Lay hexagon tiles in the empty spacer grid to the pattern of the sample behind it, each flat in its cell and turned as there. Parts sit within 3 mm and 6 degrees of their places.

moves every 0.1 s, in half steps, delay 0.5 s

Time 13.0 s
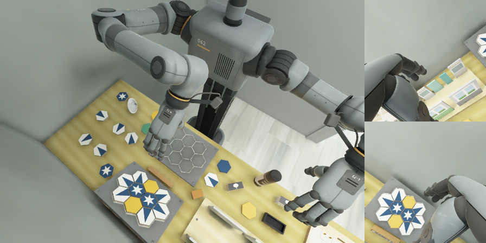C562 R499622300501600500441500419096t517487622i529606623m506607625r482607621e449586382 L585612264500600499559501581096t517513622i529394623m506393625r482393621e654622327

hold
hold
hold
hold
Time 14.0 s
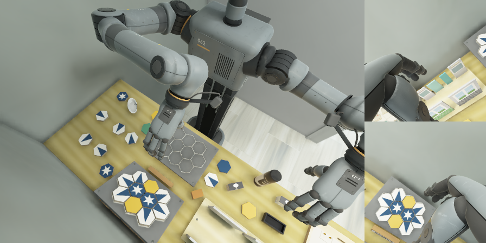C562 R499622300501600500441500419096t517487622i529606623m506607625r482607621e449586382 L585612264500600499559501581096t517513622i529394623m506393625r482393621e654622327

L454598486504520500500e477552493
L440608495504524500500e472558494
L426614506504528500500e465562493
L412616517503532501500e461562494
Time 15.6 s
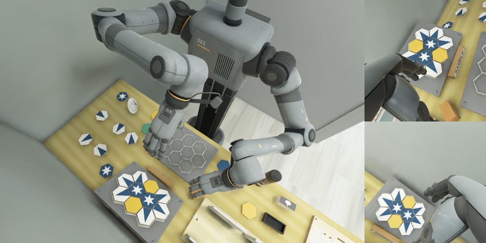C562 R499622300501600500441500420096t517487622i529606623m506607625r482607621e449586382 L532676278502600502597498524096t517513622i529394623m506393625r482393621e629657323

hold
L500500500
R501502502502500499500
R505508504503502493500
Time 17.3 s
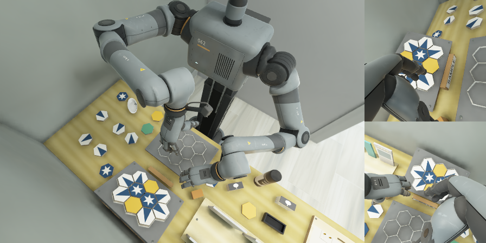C562 R513634308547586519441547434096t517487622i529606623m506607625r482607621e447595382 L526680283500600500599500515096t517513622i529394623m506393625r482393621e626660323

R525476494557542429500e495564515
R512468478561544424500e498564515
R497462457565548419500e501572521
R479458436572556412500e506582525
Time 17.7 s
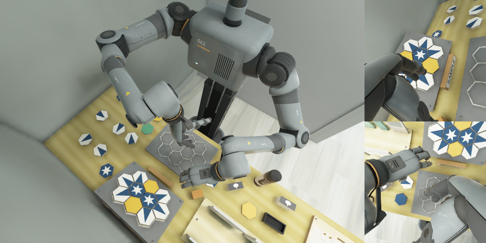C562 R525635313584549524460585465096t517487622i529606623m506607625r482607621e445606382 L526680283500600500599500515096t517513622i529394623m506393625r482393621e626660323

R455458410578566406500e510590531
R434462395575570408500e515590535
R422472398566568416500e520582535
R415482409558564426500e521572534
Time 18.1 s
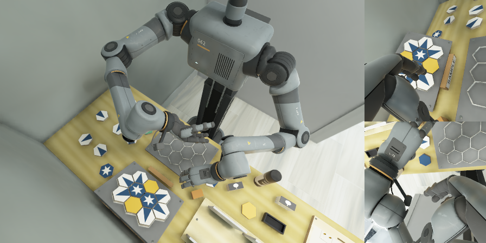C562 R530627309600491503509599511096t517487622i529606623m506607625r482607621e444619385 L526680283500600500599500515096t517513622i529394623m506393625r482393621e626660323

R410490424553560434500e522562531
R402498441551558438500e524558530
R392508456549556439500
R385522471546554438500
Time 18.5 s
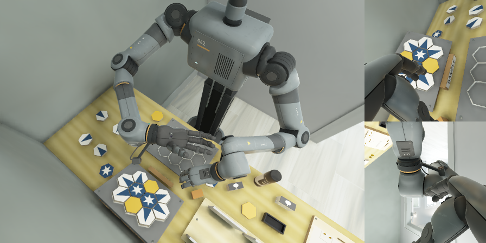C562 R518617287563448442576554535096t517487622i529606623m506607625r482607621e446636391 L525680283500600500599500515096t517513622i529394623m506393625r482393621e626660323

R382534484545552436500
R381548499544550435500
R385560516541548434500
R390572531541546437500
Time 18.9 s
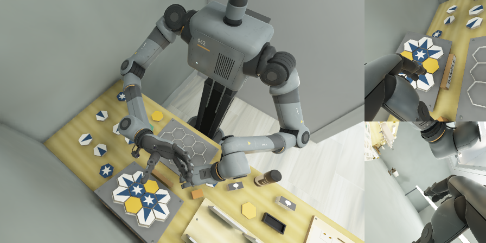C562 R495617270506462408600500506096t517487622i529606623m506607625r482607621e451650397 L526680283500600500599500515096t517513622i529394623m506393625r482393621e626660323

R398578545539546438500
R407584556537546439500
R417588566536544440500e526530531
R425592576536542440500e521524534
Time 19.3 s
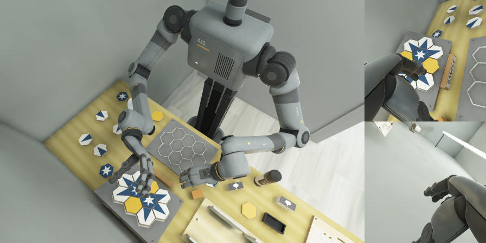C562 R468628268462504408584459464096t517487622i529606623m506607625r482607621e456659403 L526680283500600500599500515096t517513622i529394623m506393625r482393621e626660323

R430594584533542444500e521522534
R436598594533542447500e519520538
R440600604533542447500e512516542
R439606614533544447500e504510552
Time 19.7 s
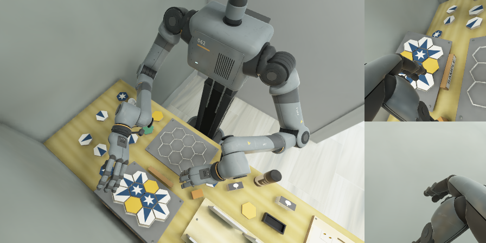C562 R447648279448550431542444428096t517487622i529606623m506607625r482607621e463668410 L526680283500600500599500515096t517513622i529394623m506393625r482393621e626660323

R433612627534544448500e493502561
R432602625529542456500e485494566
R442578607523534465500e482488558
R453556584516526476500e481486545
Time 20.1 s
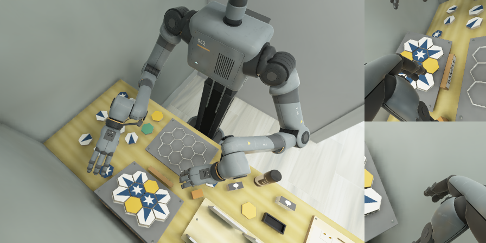C562 R433670299461584462495456410096t517487622i529606623m506607625r482607621e467673418 L526680283500600500599500515096t517513622i529394623m506393625r482393621e626660323

R465540564513520483500e483488537
R473528548509516487500e486490527
R481518533506510491500e491492520
R487510520502506496500e495494510
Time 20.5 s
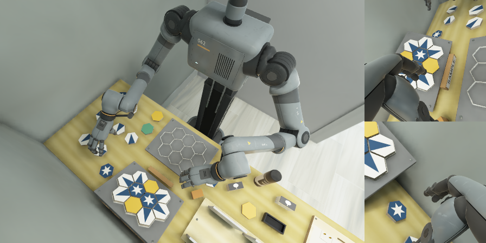C562 R421693326487599490455485412096t517487622i529606623m506607625r482607621e467674431 L525680283500600500599500515096t517513622i529394623m506393625r482393621e626660323

hold
R499500503
hold
hold
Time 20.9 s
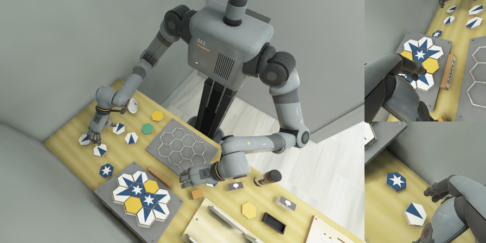C562 R414702339499600499442499418096t517487622i529606623m506607625r482607621e463671440 L526680283500600500599500515096t517513622i529394623m506393625r482393621e626660323

hold
Lm500503500
Lm500519498r501513502
Lm500547484r504545493
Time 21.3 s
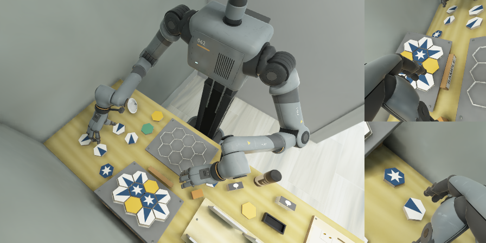C562 R413702341500600499441500419096t517487622i529606623m506607625r482607621e463671441 L525680283500600500599500515096t517513622i529394623m506393625r482393621e626660323

Li500501500m500557461r505561469
Lm500542455r504550451
Lm500518466r501524454
Lr500506474
R500500500 Lm500501495
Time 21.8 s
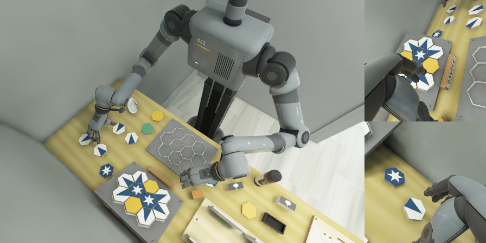C562 R413702341500600499441499419096t517487622i529606623m506607625r482607621e463671441 L526680283500600500599500515096t517513622i529394623m506405624r483400622e626660323

Lr500500496
Rm500497500 Lr500500498
Rm500480498r501487502
Rm500453484r503461495
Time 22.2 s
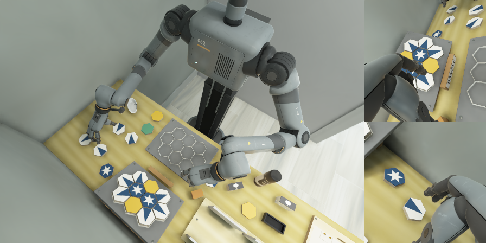C562 R413702341500600499441499419096t517487622i529606623m506607625r482607621e463671441 L526680283500600500599500515071t517513622i529395624m506456578r487459573e626660323

Ri500499500m500443461r505439469
Rm500458455r504447451
Rm500482466r502472455
Rr500493476
Rr500499492
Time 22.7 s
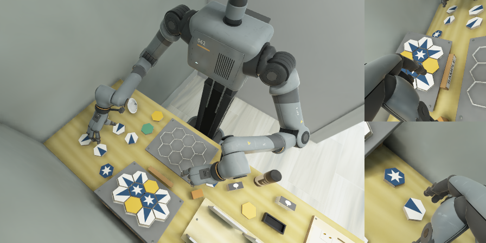C562 R413702341500600499441499419096t517487622i529606623m506602624r482605622e463671441 L526680283500600500599500515071t517513622i529395624m506456575r487460567e626660323

Rr500500495 Lt500499500i500503501
Rm500500499r500501496 L509502506500496500500t500494502i499510502
L520504513500490500500t500488502
L537510517500480500500t500487501
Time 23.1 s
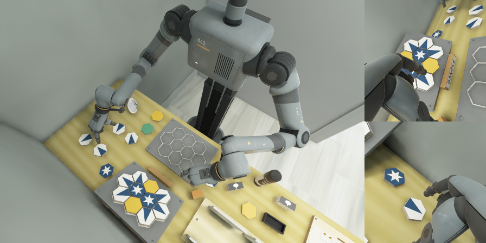C562 R413702341500600499441499419071t517487622i529605624m506544580r487540578e463671441 L526680283500600500599500515071t517513622i529395624m506456575r487460567e626660323

L555516515500468500500t500494500i500504500
L568524507500456500500t500498499
L577530499500448500500t500499500i500503500
L582532491500444500500t500494500i500502500m500500499r500500499
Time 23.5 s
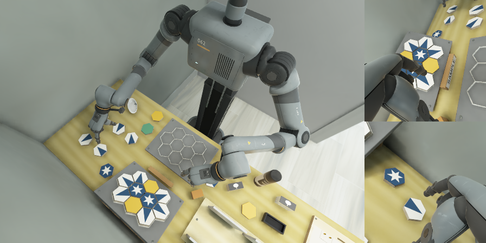C562 R413702341500600499441500419071t517487622i529605623m506544575r487540568e463671441 L526680284500600500599500516068t517512622i529398624m506456575r487460567e626660324

L580532485500442500500t500499500i500499500m500500499r500501500e524516587
L579534479501440497500i500500499m500499500r500500501
L577534476501440497500m500500501r500500501
L576536471499440498500i500501500
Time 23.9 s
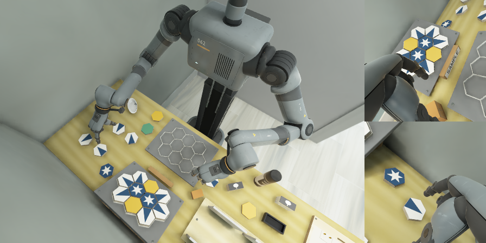C562 R413702341500600499441500419071t517487622i529605623m506544575r487540567e463671441 L537684286500600500593500538052t517500624i528407625m506456575r487460567e635661335

L574536468499440498500
L572536464501440497500
L570538461502440499500
L567538456500440500500
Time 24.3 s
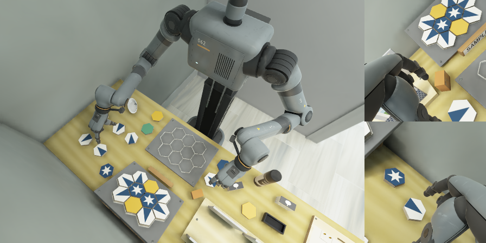C562 R413702341500600499441499419071t517487622i529605623m506544575r487540567e463671441 L554690283499600500569500573050t517498624i528407625m506456574r487460567e642664353

L566538451499440498500
L565540445499440498500
L560542441501442497500
R500500500502500499500 L549544439501448497500e458520463
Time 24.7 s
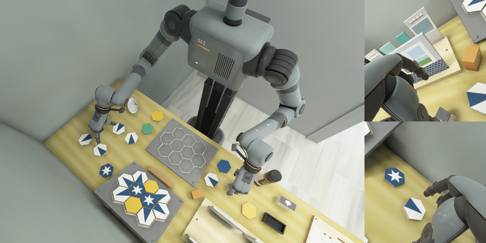C562 R413702341500600499441499419071t517487622i529605623m506544575r487540567e463671441 L570698277500600500531500595050t517499623i528408625m506456575r487460567e639668364

L536544437499456498500e461516453
L520540450500470500500
L506536468500484500500
L499524484
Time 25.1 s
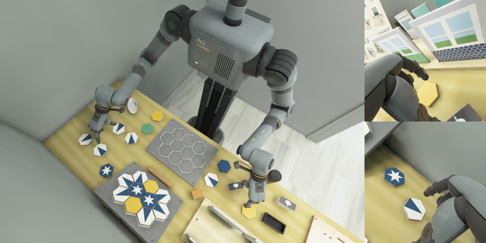C562 R413702341500600499441499419071t517487622i529605623m506544575r487540567e463671441 L585706267499600500486500599050t517499623i528408625m506456575r487460567e631673366

hold
hold
hold
L505518497t500501500i500499500
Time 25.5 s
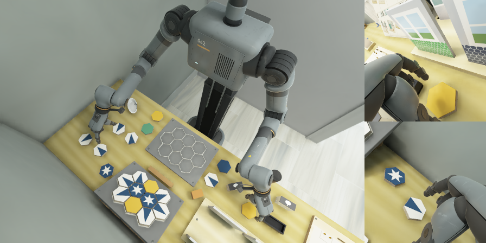C562 R413703341500600500441500419071t517487622i529605623m506544575r487540567e463671441 L594715255500600500456499590050t517499623i528408625m506456575r487460567e623677358

L511536495500498500500t500502500
L511544498i500499500
L504542500
R500500500 L501534502
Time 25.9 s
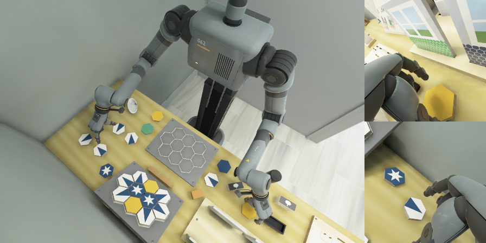C562 R413702341500600500441500419071t517487622i529605623m506544575r487540567e463671441 L594718253500600500454500589050t517499623i528408625m506456575r487460567e622678357

L500522500
L499518503
Li500499500
hold
